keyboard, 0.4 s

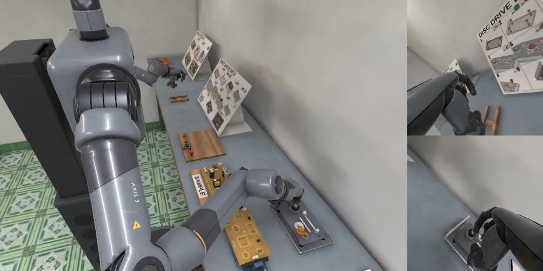R 253 612 469, 10 99 8, 85 -13 50, 10, tips 17 28 108, 26 65 109, 6 44 74, -13 40 66. L -146 564 1274, 11 94 33, -53 33 -78, 20, tips 17 -21 108, 26 -71 109, 6 -44 74, -13 -40 66. Base. Camera 714, 0 60 80, 100 0 0

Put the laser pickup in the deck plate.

R> a38 f1 w45 q15 l5 x1
